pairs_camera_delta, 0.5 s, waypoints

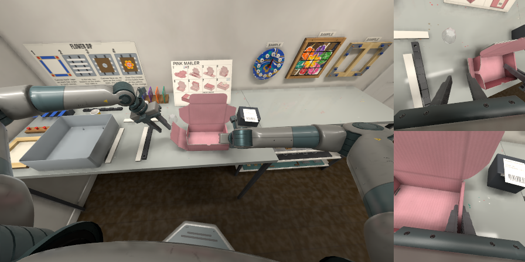R 167 43 752, -2 6 100, 100 -2 2, 9. L -172 -13 689, 37 47 80, 93 -27 -27, 46. Base. Camera 1411, 0 -67 -75

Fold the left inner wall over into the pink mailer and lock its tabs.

R: position x=+0 y=+0 z=+0 rotation rx=+0.0 ry=+0.1 rz=-0.1 grip=-2 | L: position x=+46 y=+37 z=+42 rotation rx=+8.6 ry=+10.5 rz=-15.8 grip=+6 | base forward=+0 left=+0 turn_left=+0.0
